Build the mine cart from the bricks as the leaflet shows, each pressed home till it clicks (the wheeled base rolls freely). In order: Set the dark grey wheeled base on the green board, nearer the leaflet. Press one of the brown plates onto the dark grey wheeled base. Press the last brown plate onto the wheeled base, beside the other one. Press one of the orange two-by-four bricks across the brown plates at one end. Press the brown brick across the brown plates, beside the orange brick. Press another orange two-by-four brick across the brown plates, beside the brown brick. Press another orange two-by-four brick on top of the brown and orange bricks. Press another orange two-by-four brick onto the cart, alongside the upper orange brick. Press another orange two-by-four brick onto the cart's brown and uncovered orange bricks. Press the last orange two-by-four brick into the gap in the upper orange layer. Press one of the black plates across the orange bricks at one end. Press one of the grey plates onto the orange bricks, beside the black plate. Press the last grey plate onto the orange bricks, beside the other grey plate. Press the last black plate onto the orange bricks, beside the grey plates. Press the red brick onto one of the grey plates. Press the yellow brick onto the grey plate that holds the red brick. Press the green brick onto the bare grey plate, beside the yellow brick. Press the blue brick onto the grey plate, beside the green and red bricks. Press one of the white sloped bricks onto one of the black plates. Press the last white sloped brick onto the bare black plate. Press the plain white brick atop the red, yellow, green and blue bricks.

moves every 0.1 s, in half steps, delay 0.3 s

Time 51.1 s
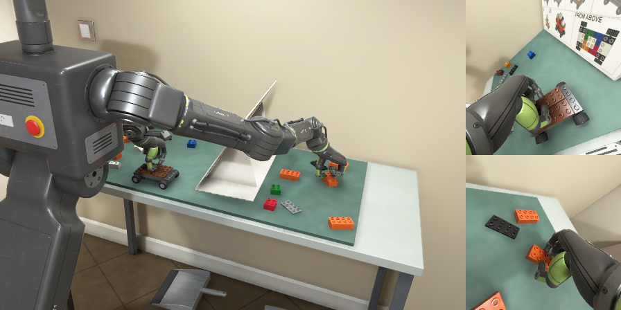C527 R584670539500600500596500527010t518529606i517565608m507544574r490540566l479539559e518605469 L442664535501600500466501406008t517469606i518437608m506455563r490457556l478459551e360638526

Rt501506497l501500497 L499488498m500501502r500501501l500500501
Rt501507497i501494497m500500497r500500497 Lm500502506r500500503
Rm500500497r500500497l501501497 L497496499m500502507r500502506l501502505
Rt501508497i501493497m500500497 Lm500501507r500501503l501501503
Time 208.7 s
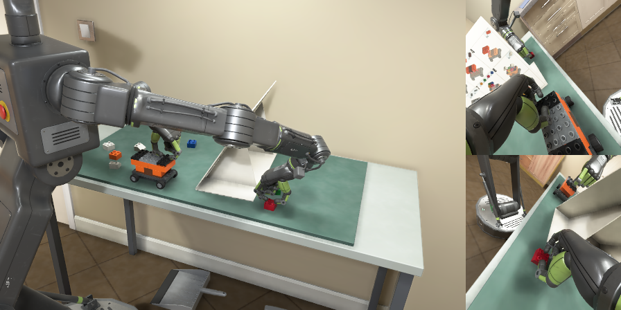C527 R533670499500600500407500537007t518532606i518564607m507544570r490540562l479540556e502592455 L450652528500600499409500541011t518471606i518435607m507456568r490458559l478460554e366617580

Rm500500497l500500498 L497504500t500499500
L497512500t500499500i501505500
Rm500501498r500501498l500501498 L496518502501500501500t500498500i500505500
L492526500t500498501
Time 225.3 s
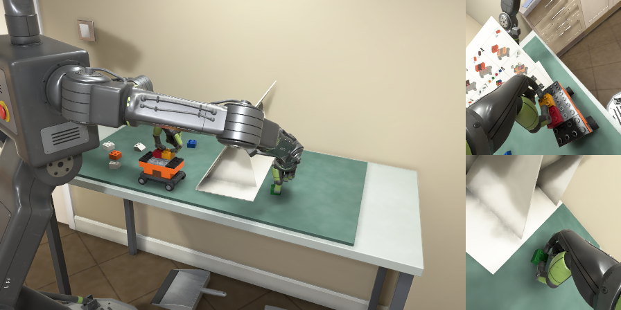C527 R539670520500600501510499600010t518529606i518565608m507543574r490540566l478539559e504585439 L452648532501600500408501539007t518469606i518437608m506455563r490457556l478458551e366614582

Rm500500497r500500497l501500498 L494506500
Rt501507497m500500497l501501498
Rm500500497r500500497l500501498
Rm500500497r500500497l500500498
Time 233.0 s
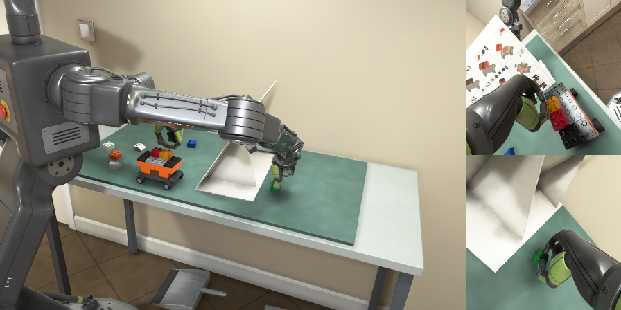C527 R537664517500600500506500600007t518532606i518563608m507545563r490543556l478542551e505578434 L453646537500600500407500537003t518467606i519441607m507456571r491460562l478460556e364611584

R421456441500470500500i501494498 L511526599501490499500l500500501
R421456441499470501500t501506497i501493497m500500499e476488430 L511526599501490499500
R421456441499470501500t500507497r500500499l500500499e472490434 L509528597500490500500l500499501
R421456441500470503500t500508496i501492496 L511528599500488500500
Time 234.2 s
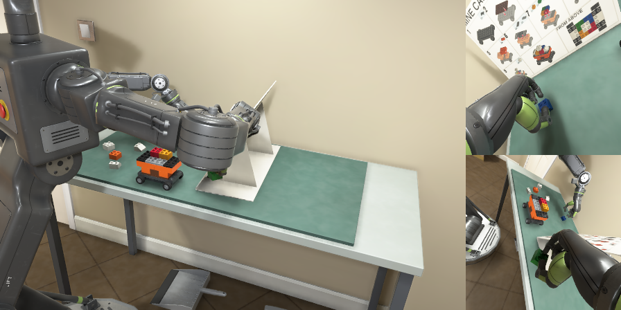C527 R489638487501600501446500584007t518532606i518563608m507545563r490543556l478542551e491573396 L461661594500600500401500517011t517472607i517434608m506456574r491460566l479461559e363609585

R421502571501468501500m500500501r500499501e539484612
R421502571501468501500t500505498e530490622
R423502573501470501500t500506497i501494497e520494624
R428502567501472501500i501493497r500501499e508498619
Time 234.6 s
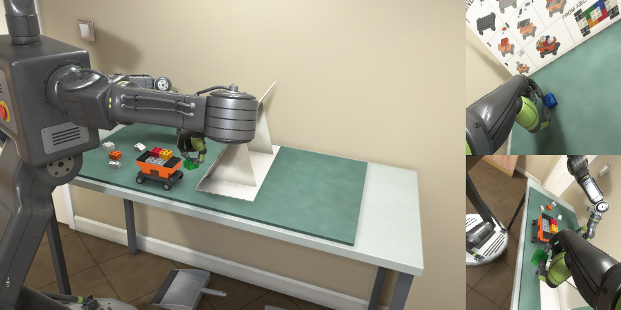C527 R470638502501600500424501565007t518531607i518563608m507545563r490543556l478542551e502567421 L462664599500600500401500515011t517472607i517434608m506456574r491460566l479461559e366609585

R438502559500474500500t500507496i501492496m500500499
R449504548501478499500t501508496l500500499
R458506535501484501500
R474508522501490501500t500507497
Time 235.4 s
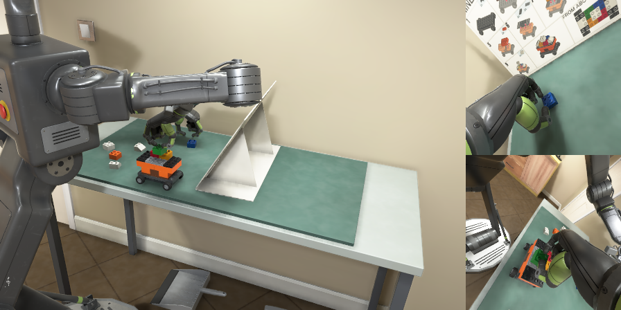C527 R446641525500600500407500536007t518531606i518563608m507545563r490543556l478542551e504568457 L461664599500600500401500515011t517472607i517434608m506456574r491460566l479461559e365609585

Rr500499501l501499501
R499498499500498500500
hold
hold
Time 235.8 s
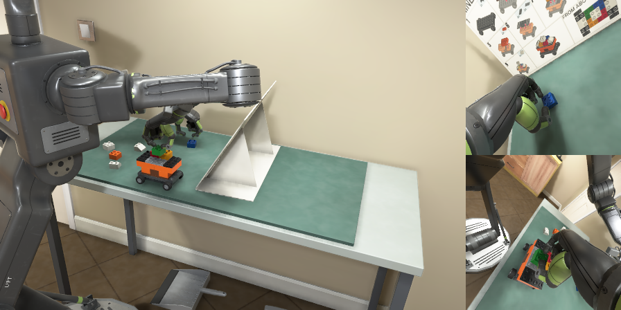C527 R446641525500600500407500536007t518531606i518563608m507545564r490543557l478542552e504569457 L461664599500600500401500515011t517472607i517434608m506456574r491460566l479461559e365609585

L500496497
hold
hold
hold
hold
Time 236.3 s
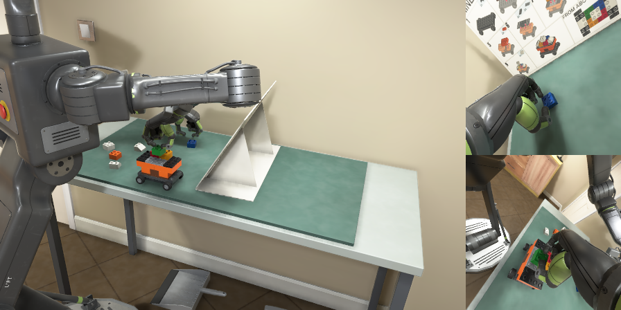C527 R446641525500600500406500535007t518531606i518563608m507544565r490542557l479541552e504569457 L461664598500600500401500515011t517472607i517434608m506456574r491460566l479461559e365609585

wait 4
R500500497
hold
hold
hold
Rt500503499i501495498r499500501
hold
hold
R501502499500498500500 L506506497499496499500
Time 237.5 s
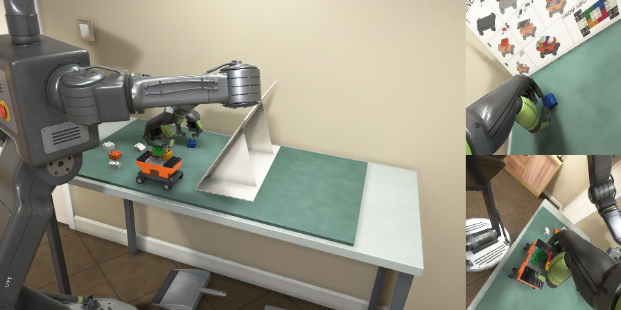C527 R446642525500600500406500535007t518531606i518563608m507544565r490542557l479541552e504569457 L462664598500600500401500515011t517472607i517434608m506456574r491460566l479461559e365609585

R503506500500494500500 L513516495499494499500
R504514501500492500500 L511522494500494500500
R504520501501494499500 L506520497
R500520500e499508507 L501516499501498499500
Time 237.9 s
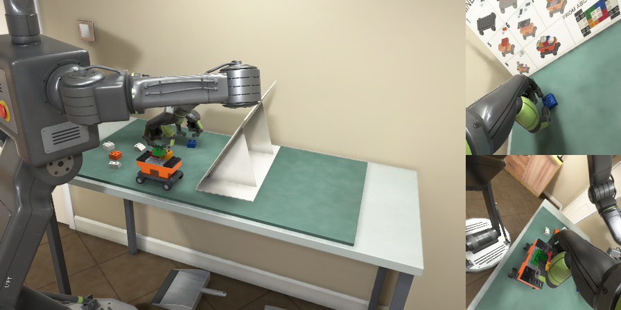C527 R446642525500600500406500534007t518531607i518562608m507544565r490542558l479541552e504570458 L463666598500600499401500513011t517472607i517434608m506456574r491460566l479461559e367610584

R496516502e497508511 L499508499
R497510503500500500500e497508511 L496502499
R499506501e499506507
R497508500e499506507
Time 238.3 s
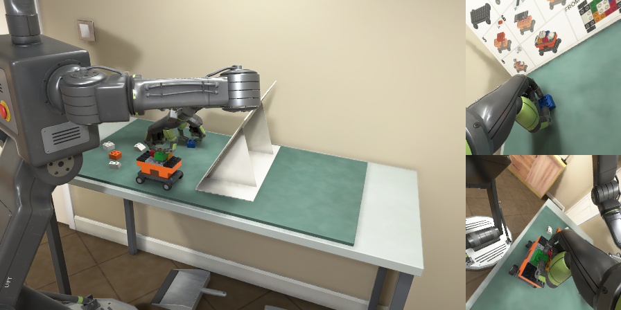C527 R447646526500600500405500531007t518531607i518562608m507544565r490542558l479541552e503572459 L464670598500600500401501511011t517472607i517434608m506456574r491460566l479461559e368612583

R499508499
Rt499505498 L499500499
R500504497i501495498r500500499
Rt500506497i501494497m500501499r500501498l500501499
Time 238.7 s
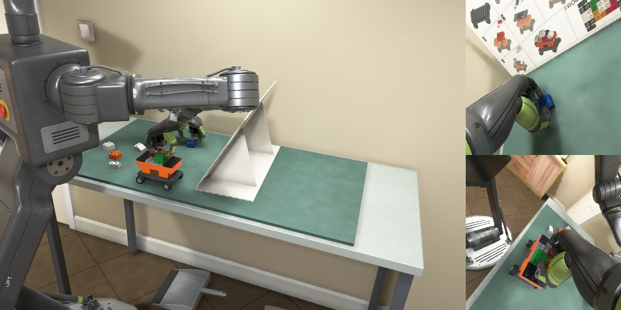C527 R446648527500600500405500531007t518531607i518562608m507544565r490542558l479541552e503573460 L464670598501600500401501511011t517472607i517435607m506456574r491460566l479461559e368612583

Rt500507497i501493497m500501498
Rt500508497
Ri501492496
Rt500509496 Lt500495500i500504501
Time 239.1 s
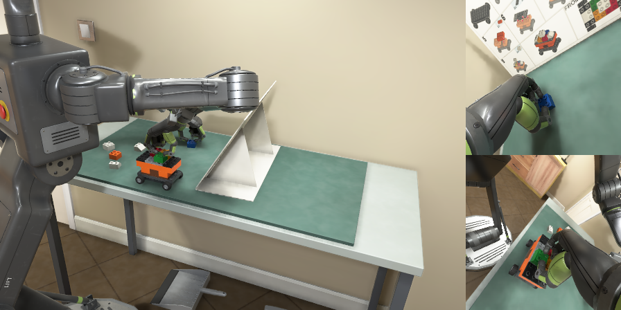C527 R447648527500600500405500531008t518531607i518562607m507545564r490543557l478541552e503573460 L464670598501600500401501511011t517472607i517435607m506456574r491460566l479461559e368612583

R499500499r500500499 Lt500497499i500502500
R499496499t500509497 Lt501494498i501505498m500500497r500500498l500500498
Lt501492496i501507496r500500497
R496496499t500506498i501494498 Li501507497m501500497l501500497
R496500499t500504498i501496498 Lm501500497r500500497
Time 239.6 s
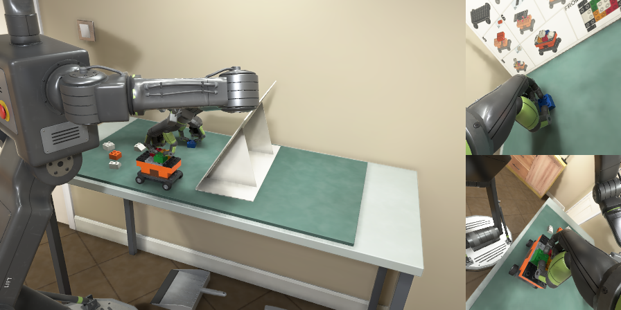C527 R447648526500600500405500531008t518531607i518562607m507545563r490543556l478542551e503573460 L464670598501600500401501511008t517470607i518436608m506457574r491460566l479461559e368612583

R497504497m500500501r500500501 Lm500500497r500500497l501499498
R499504499l500500501 Lm500500497l500500498
Rt500505498i501495498 Lm500500497r499500497l500500498
Rt500506498i501494498 L499500499
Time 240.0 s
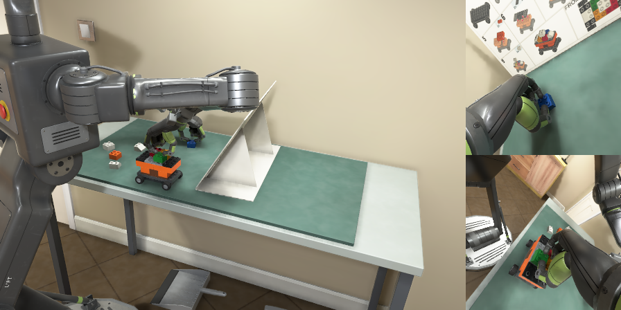C527 R446648527500600500405500531008t518531607i518562608m507545563r490543556l478542551e503573460 L464670598501600500401501511007t518469606i518437607m507456570r491460563l479461556e368612583

Rt500507498m500500499r500500499l500500499 Lm500500497r500499497l500499498
Rt500508497i501493497
Ri501492497
Rt500509496 Lm500499498r499499498l500499498
hold
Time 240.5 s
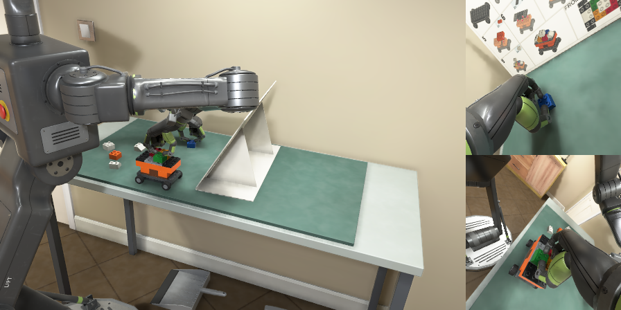C527 R446648527500600500405500531008t518531607i518563607m507545563r490543556l478542551e503573460 L464670598501600500401501511007t518469606i518437607m507456565r491459558l479460553e368612583

R500500497
R499496499 Lr500498499
R496496499500502500500
R496496499t500506497i501494497
R499500499t500504498i501496498
R499504499m500500501r500500501l501500501
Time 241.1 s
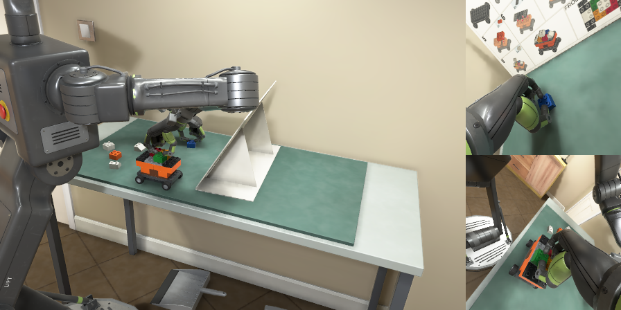C527 R446648527500600500405500531008t518531607i518563608m507545563r490543556l478542551e503573460 L464670598501600500401501511008t518469606i518437607m507455563r490458556l478459551e368612583

R499504499
Rm500499502
Rt500505498i501495498
Rt500506498i501494498m499500500
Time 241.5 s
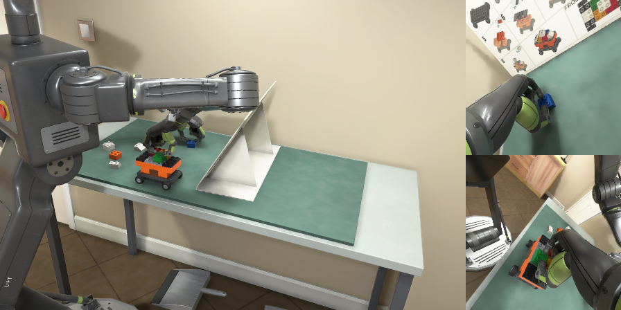C527 R446648527500600500405500532008t518531606i518563608m507545563r490543557l478542551e503573460 L464670598501600500401501511008t518469606i518437607m507455563r490457556l478459551e368612583

Rt500507497i501493497m500501499r500500499
Rm500501498l500500499
R499502499t500509496i501492496
R500508497
R498514496
R500520494
R500524494497500500500
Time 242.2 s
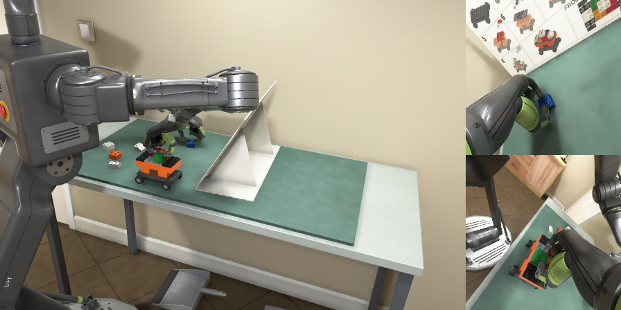C527 R446649527500600500405500532008t518531606i518563608m507545563r490543556l478542551e503573460 L464670598501600500401501511008t518469606i518437607m507455563r490457556l478459551e368612583

R501526493
R503528491
R503528491
hold
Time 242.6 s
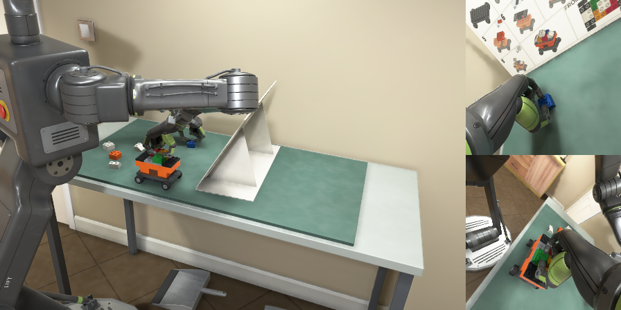C527 R446650527499600500405499532008t518531605i518564606m507545563r490543556l478542551e503574461 L464670598501600500401501511008t518469606i518437607m507455563r490457556l478459551e368612582

R500518494
R500508494e500496503
R498502496
R497498497501500499500
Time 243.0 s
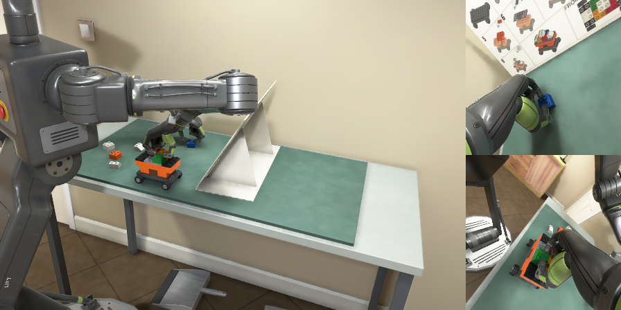C527 R446650527499600500405499532008t518532605i518564606m507545563r490543556l478542551e503575460 L464670598501600500401501511008t518469606i518437607m507455563r490457556l478459551e368612582

hold
hold
Rt501508497i502492498r500501499
Ri501493497
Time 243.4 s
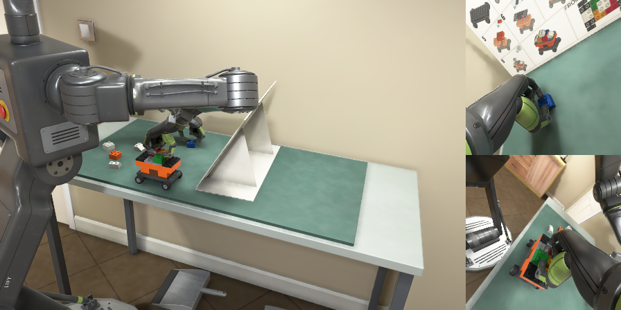C527 R446649527500600500405500532008t517531606i518563607m507545563r490543556l478542551e503573461 L464670598501600500401501511008t518469606i518437607m507455563r490457556l478459551e368612583

R500498497t500503499i500497499r499500500 L499490499
R500498497t500499500i500501500r500499501 L498476496
R500488497t500497501i500503500 L494458483500502500500t500494498i501505498
R501476496500502500500t499495500i499505499 L488448466500504500500t500497499i501503499
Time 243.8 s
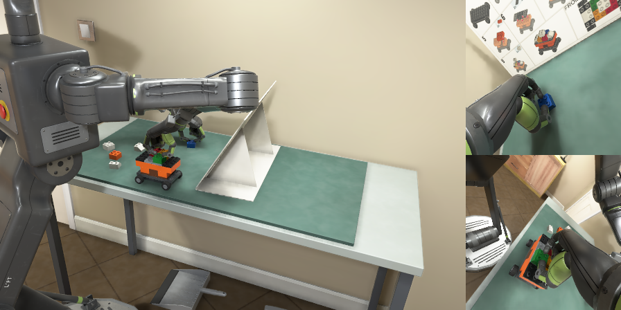C527 R446649527500600500405500532008t518531607i518563608m507545563r490543556l478542551e503573461 L464670598501600500401501511008t518469606i518437607m507455563r490457556l478459551e368612583

R511458494500510500500t499490500i499511500m500499504r500498502l500499503 L477448443500506500500m500500501r500500501l500500501
R527444489500518500500t499490500m500498507r500497504 L471452423500508500500
R544436486500526500500m500498507r500499506l501498506e506460445 L468456412500510500500t500496498i500504498
R555432483500532500500t500497500m500500506r500500504 L467458407500510500500t500495498i500505498e472492509
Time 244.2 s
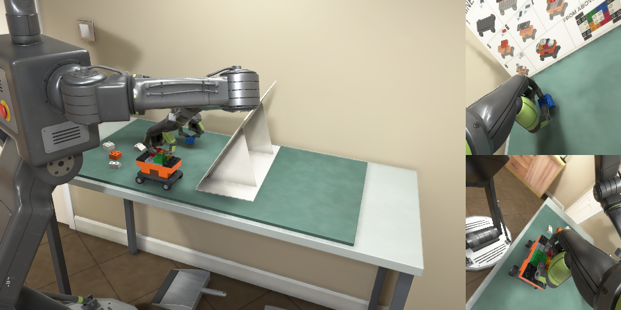C527 R446647526500600500406500533012t517528607i518565607m507545563r490542557l478542551e503572459 L463663594501600500401501512008t517469606i518437607m507455563r490457556l478459551e365610585

R560430480500536500500m500500505r500499503l500500503 L467458407499510501500t501494498i501506498m500500499e479490508
R560432480499536499500r500500502l500500502 L468458409499510501500t501493497i501507497r500500499l500500499e487492505
R560434480499536499500r500500502 L468460409500510500500t501492497
R560432480500538500500i499501500r500500502 L467460407499510499500
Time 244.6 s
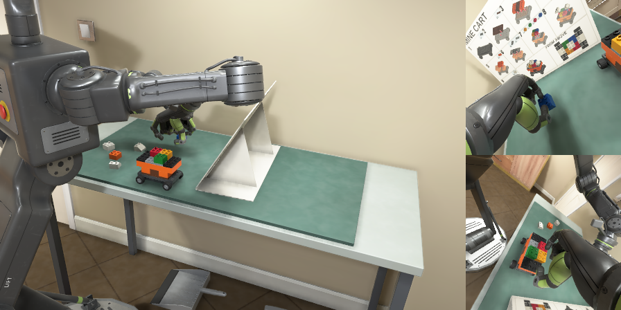C527 R455634524500600500413500550025t516519607i517574607m507543570r490540562l479539556e505564447 L456653576501600501402501519008t517469606i518437607m506455564r490457557l478459552e357608587

R560430480500538500500r500500502l501500501 L465462406497510500500i502508497
R559432482499536499500 L465466406499510501500
R560432483499536499500l500500501 L467476413500508500500
R560432483500536500500 L468488420500508500500
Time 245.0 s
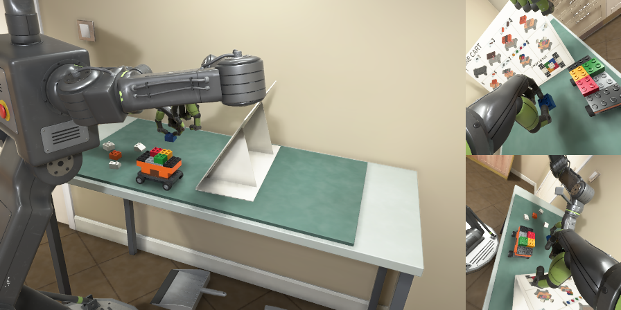C527 R471617519500600500434500575025t517519607i516575607m507543574r490540565l478539558e502557427 L448644553501600500404501527007t517469607i518437608m507455563r490457556l478459551e354607588

R555436483500534500500e486488465 L474496431499506501500
R549442483499532499500e487484473 L479502447499504501500i500507496
R542452488499528499500 L485506464t501493497i500506497
R534462491499522499500 L491508480500502500500t501495498i500505498
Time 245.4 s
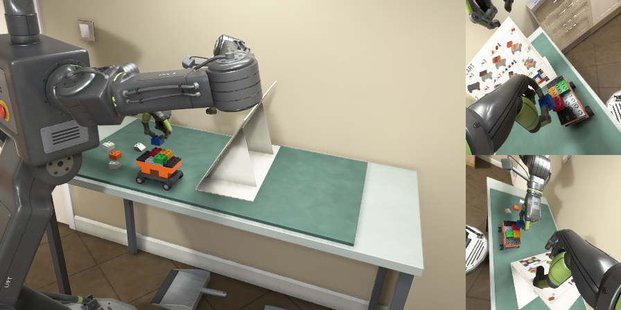C527 R483604515500600500454499589025t517519607i516575607m507543574r490540566l478539559e500556420 L442640536501600500405501533007t517469607i519437608m507455563r490457556l478459551e357609587

R521478495499514499500 L494506492
R510494496500508500500
R503500497 Lt501494497
Li501505497
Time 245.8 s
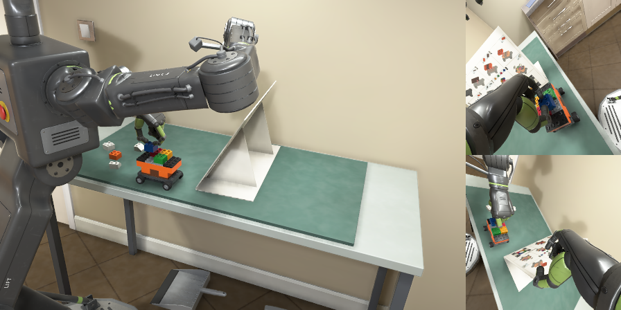C527 R493593512500600500474500597025t517519607i516575607m507543574r490540566l478539559e498554415 L439641528500600500406500534007t517469607i518437608m507455563r490457556l478459551e359612585

hold
hold
Li501506497
hold
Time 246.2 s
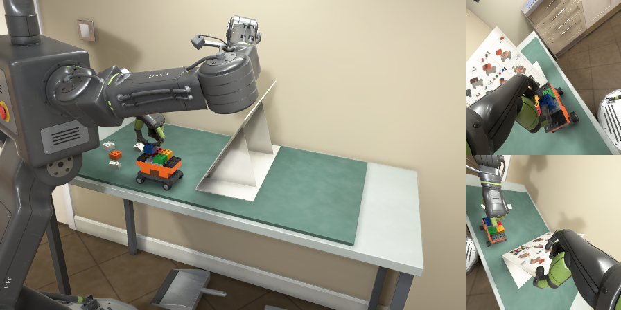C527 R495593512500600500478500597025t517519607i516575607m507543574r490540566l478539559e498554414 L438642528500600500406500535007t517469607i518437608m507455563r490457556l478459551e359612585

R496498502 L496500502t501493497
hold
hold
R494496500 L497498500
Li501507497
